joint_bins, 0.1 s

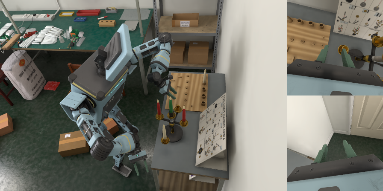R joints 119 32 -141 119 -147 94 -29, 488 -316 61, 61 -58 -54, -69 -73 -1, 50. L joints 132 49 -114 138 -127 85 -71, 461 225 212, 62 17 -76, 27 -96 0, 42. Torso joints 446. Base. Camera 950 -772 1445, -41 54 -73, 86 49 -12

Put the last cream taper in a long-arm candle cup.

128 128 128 128 128 128 128 116 127 143 124 126 123 121 118 98 128 128 128 128
